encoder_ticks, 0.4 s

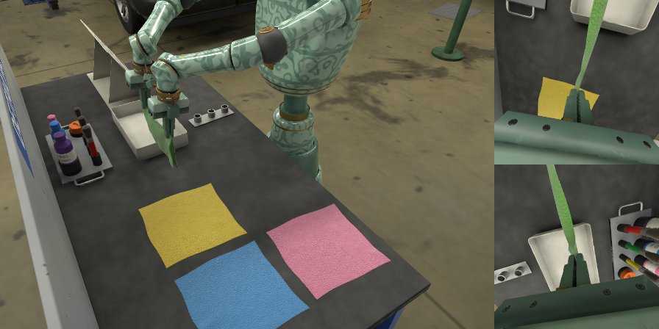R joints 80 9 -97 51 104 -83 -20, 592 -95 198, 14 -1 -99, 99 -1 14, 3. L joints 81 10 -99 50 107 -83 -23, 592 103 198, 13 0 -99, -99 1 -13, 2. Torso joints 482. Base. Camera 908 1035 885, -41 -64 -65, -84 54 0
2961,2154,948,2632,3232,1098,1815,3,2972,2159,922,2622,3265,1108,1783,2,482,0,0,2048

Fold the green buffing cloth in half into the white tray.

2962,2152,947,2632,3232,1097,1819,5,2973,2164,922,2630,3263,1110,1784,0,482,18,-106,2045
